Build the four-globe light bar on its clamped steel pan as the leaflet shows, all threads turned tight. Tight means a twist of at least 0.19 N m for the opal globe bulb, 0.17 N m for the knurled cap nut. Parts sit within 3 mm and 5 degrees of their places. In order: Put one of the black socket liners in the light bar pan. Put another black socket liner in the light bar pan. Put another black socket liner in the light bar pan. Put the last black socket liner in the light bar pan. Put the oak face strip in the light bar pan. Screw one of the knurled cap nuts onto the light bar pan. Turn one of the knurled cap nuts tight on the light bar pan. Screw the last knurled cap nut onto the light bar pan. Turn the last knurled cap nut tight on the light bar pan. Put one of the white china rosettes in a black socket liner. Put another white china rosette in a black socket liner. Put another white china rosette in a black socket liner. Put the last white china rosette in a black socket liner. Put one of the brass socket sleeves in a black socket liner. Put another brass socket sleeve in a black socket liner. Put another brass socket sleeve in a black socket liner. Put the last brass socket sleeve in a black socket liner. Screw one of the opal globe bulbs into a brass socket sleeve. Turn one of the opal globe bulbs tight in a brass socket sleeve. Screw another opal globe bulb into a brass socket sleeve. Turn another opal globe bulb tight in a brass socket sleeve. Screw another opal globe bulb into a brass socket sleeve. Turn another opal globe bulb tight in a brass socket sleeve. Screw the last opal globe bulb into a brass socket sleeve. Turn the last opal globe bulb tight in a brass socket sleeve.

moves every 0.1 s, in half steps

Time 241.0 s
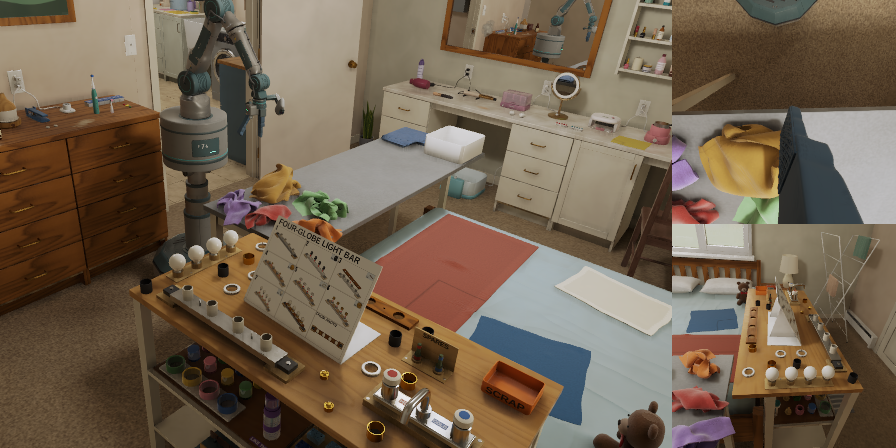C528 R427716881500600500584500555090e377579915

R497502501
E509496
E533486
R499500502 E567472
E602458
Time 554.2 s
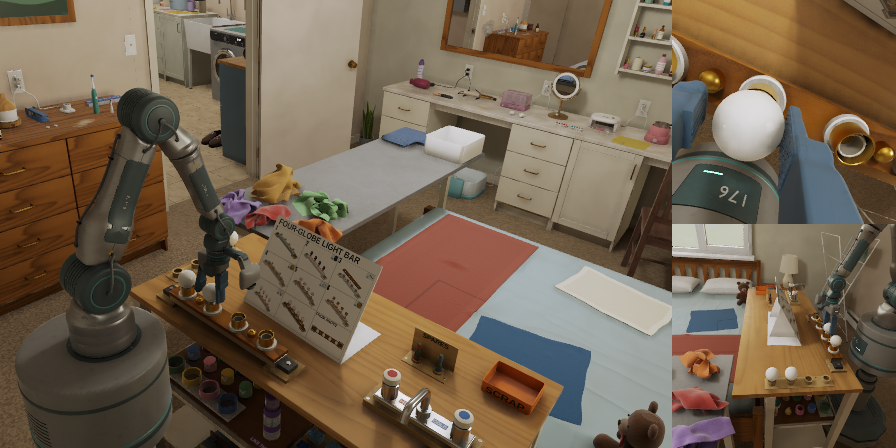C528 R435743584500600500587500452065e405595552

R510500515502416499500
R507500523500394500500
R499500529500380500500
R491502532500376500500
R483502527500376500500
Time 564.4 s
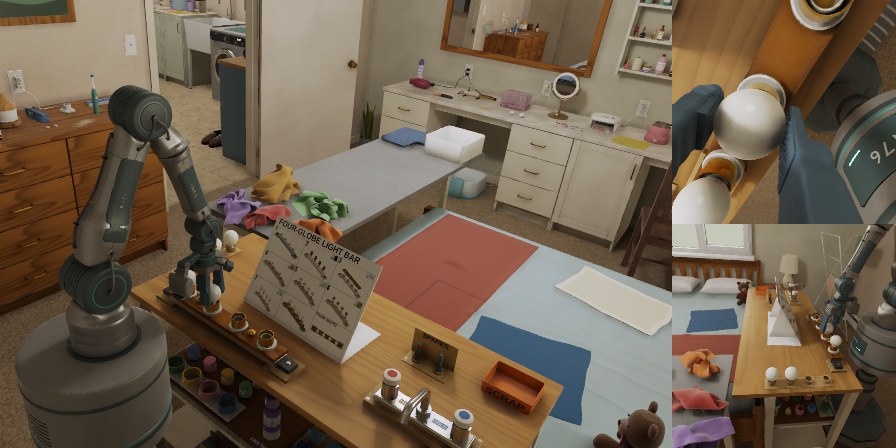C528 R426744581500600500459500409054e401593551

R484502512500582500500
R483502518501602502500
R485502522501614501500
R489502524502616501500
R496502527502616501500
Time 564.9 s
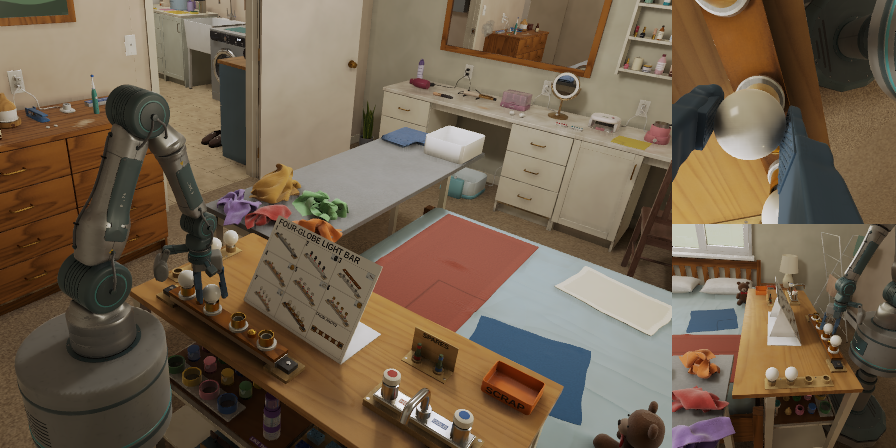C528 R423744585500600499403500476054e399594554

R500502527504616501500
R507502526504616500500
R510502525502616500500
R517502521502616499500
R519502519503614501500
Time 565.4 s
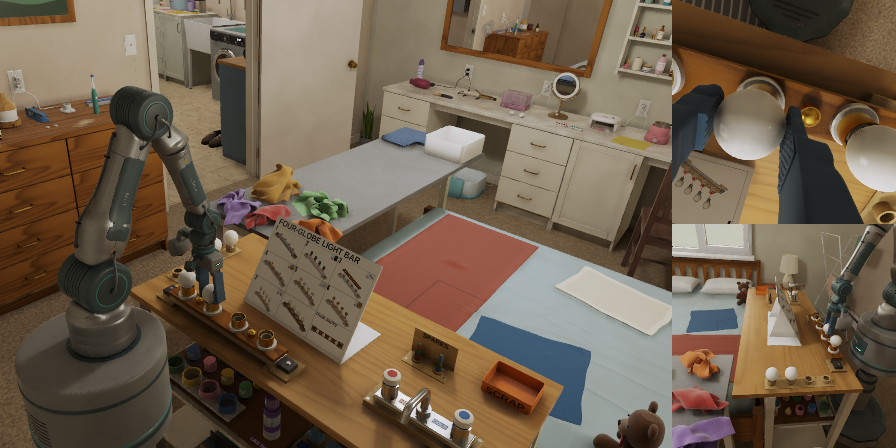C528 R424744592500600499429500570054e400595557

R524502513503614500500
R526502508503614499500
R529502503503616499500
R529502498502616498500
R528502492502616498500
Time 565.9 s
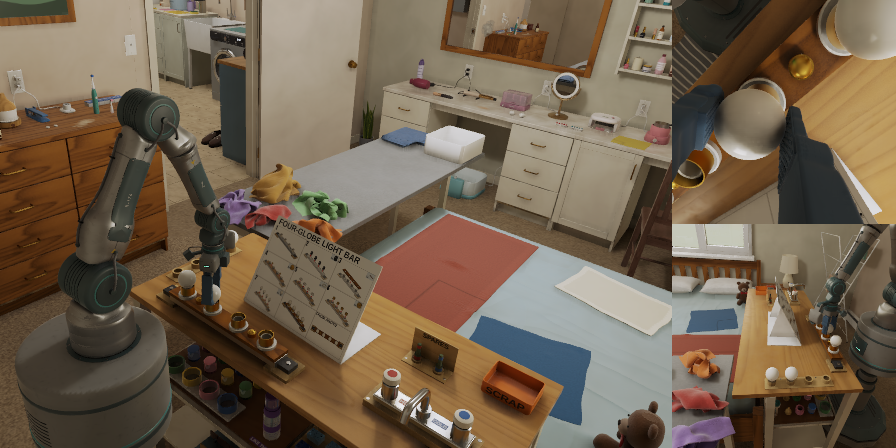C528 R429744594499600500511501599054e403597558

R526502488502614498500
R522502481501614497500
R519502479500614497500
R513502474499616499500
R510502473498612499500
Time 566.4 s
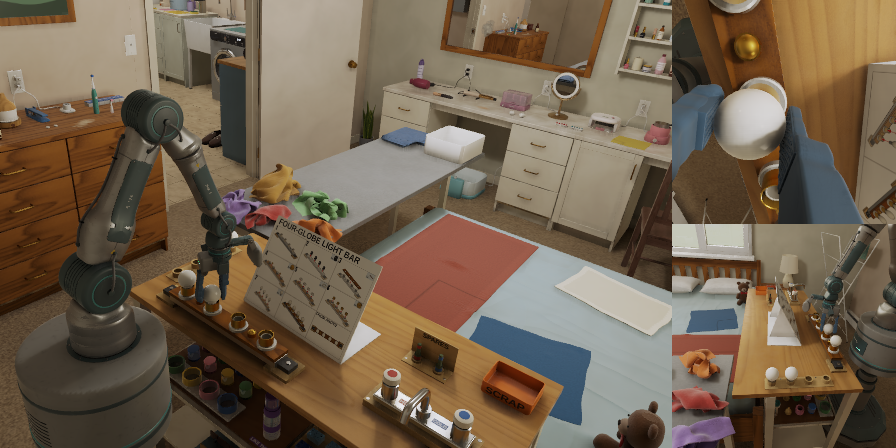C528 R435744590499600500594501534054e406597556

R505502476498596499500
R499502480498576500500
R498502490500546498500
R500502496
hold
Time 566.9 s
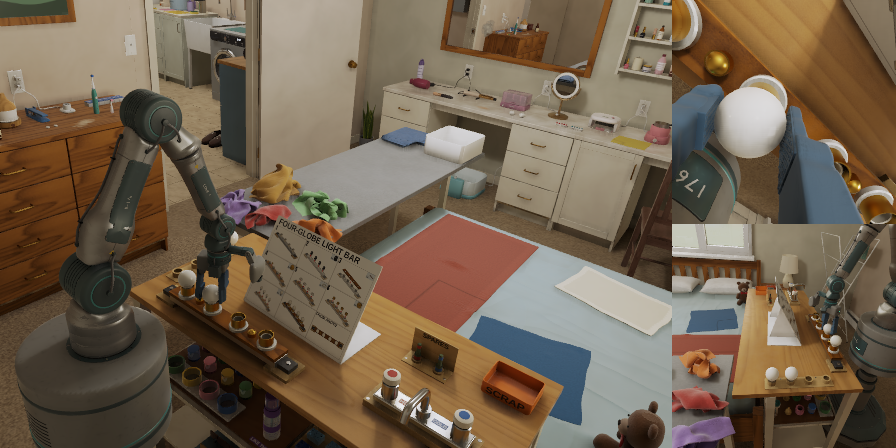C528 R435744586500600501598500483054e406596554

hold
R500502500500504500512
hold
hold
hold
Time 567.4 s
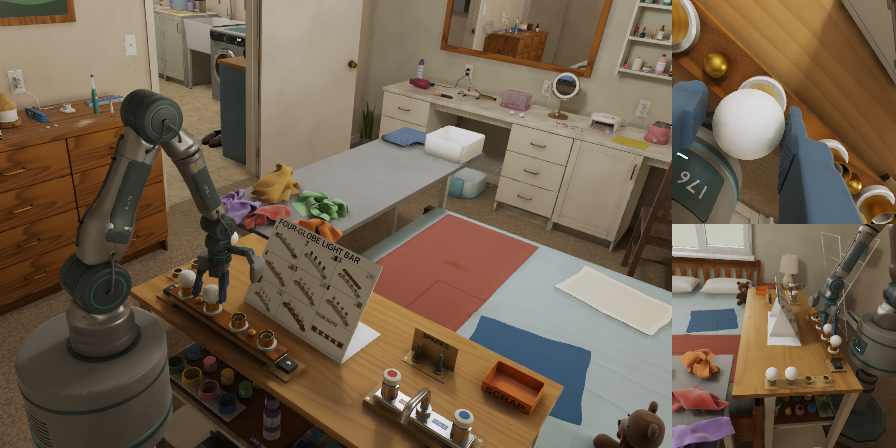C528 R436744586500600500598500481066e406596554

R499490496
R503466495
R506442497
R504428499
R497434507500496500509
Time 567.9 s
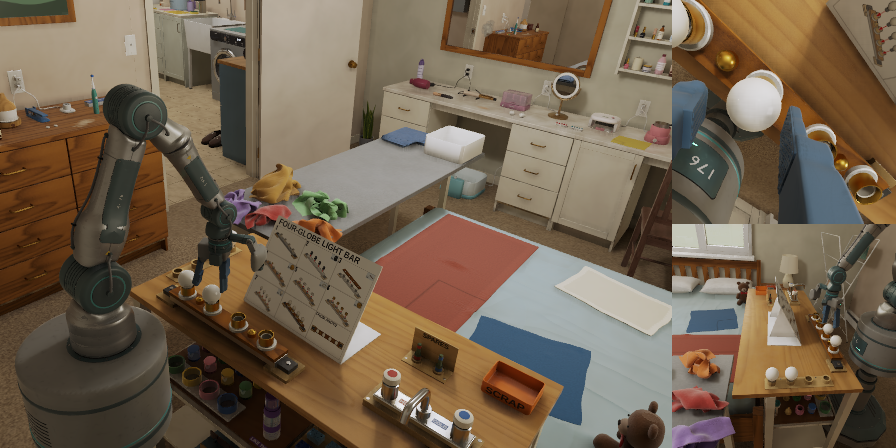C528 R437732586500600501598500481066e400592547

R492450520498484500500
R487470541498468500500
R481484565500450500500
R475494584500434500500
R469500598500424500500
